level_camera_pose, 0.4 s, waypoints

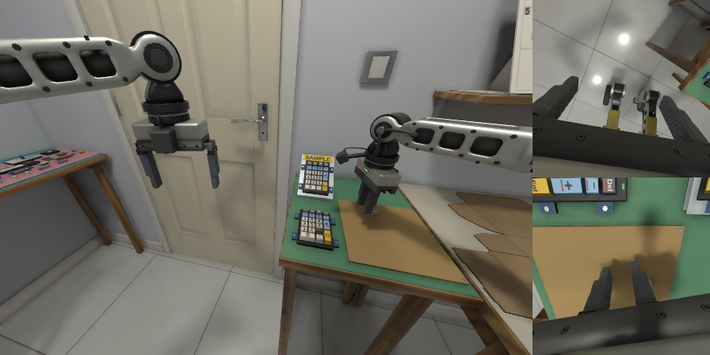R 268 300 388, -1 100 0, 1 0 100, 26. L -165 183 316, 0 100 0, 100 0 0, 110. Base. Camera 354, 0 48 88, 100 0 0
R567575347499600500501500600026 L459546329500600500600500500110 B500500500

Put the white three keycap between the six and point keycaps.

R581579355500600500491500600026
